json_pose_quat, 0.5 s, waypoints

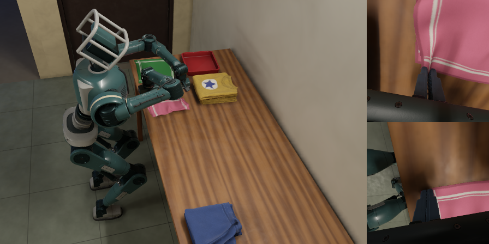R 285 71 13, 1 2 -100, 99 12 1, 0. L 466 83 14, 1 10 -100, -100 1 -1, 4. Base. Camera 15 -1431 1384, 22 67 -71, 96 -26 5
{"right": {"position": [0.285, 0.071, 0.013], "rotation": [0.004, -0.664, -0.748, -0.011], "gripper": 0.000}, "left": {"position": [0.466, 0.083, 0.014], "rotation": [0.037, -0.704, 0.709, 0.031], "gripper": 0.004}, "base": [0.000, 0.000, 0.000]}

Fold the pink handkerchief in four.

{"right": {"position": [0.286, 0.071, 0.015], "rotation": [0.006, -0.664, -0.748, -0.012], "gripper": 0.015}, "left": {"position": [0.466, 0.084, 0.013], "rotation": [0.036, -0.705, 0.708, 0.031], "gripper": 0.000}}
